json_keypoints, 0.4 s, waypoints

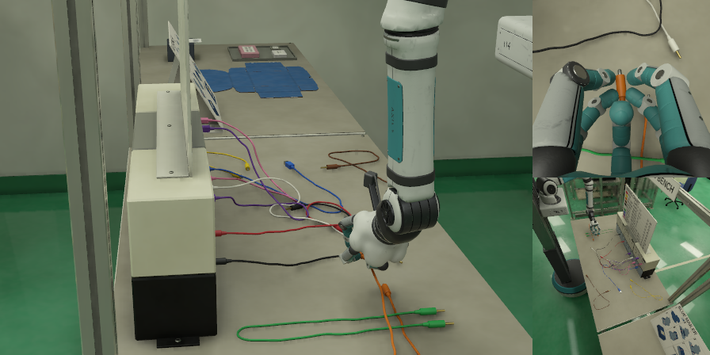R 406 -31 84, 9 -75 -65, -65 45 -61, 23, tips 0 -25 146, 23 -8 147, 9 9 144, 13 -17 93, -10 -4 143. Base. Camera 737 1249 716, -11 -93 -35, -99 12 0
{"arm": {"points": [394.9, 59.2, 162.4, 419.9, -40.6, 97.0, 391.7, -21.2, 70.8], "thumb": [0.0, -24.9, 146.4], "index": [23.2, -7.6, 146.6], "middle": [9.0, 8.7, 144.3], "ring": [12.7, -17.2, 93.3], "little": [-9.7, -3.9, 142.6]}, "base": [0.0, 0.0, 0.000]}

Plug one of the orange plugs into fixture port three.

{"arm": {"points": [393.3, 26.5, 187.3, 430.8, -64.3, 116.9, 410.3, -55.1, 99.8], "thumb": [0.0, -24.4, 146.5], "index": [23.4, -7.7, 146.6], "middle": [-1.2, 0.8, 137.2], "ring": [12.5, -17.3, 93.7], "little": [1.8, 2.1, 134.6]}}
